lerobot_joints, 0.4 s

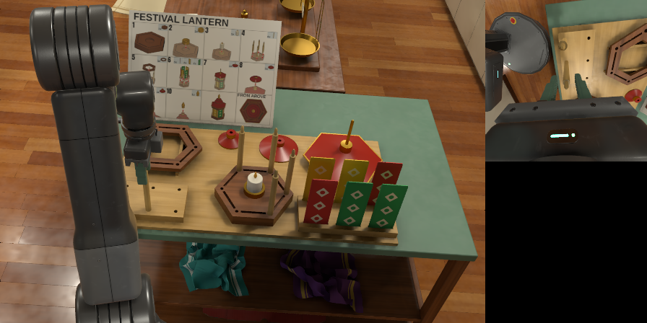R joints -42 25 104 0 51 104, 390 211 162, 0 0 -100, 88 47 0, 34. Torso joints 441. Base. Camera -237 -355 1039, 63 32 -71, 51 -86 6
{"j1.pos": -42.2, "j2.pos": 25.2, "j3.pos": 104.0, "j4.pos": -0.1, "j5.pos": 50.9, "j6.pos": 103.9, "grip.pos": 31, "t1.pos": 441.5, "forward.pos": 0.0, "left.pos": 0.0, "turn_left.pos": 0.0}

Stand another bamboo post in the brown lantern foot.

{"j1.pos": -42.1, "j2.pos": 26.6, "j3.pos": 104.6, "j4.pos": -0.1, "j5.pos": 49.0, "j6.pos": 103.8, "grip.pos": 0, "t1.pos": 441.5, "forward.pos": -0.1, "left.pos": 0.1, "turn_left.pos": 0.0}
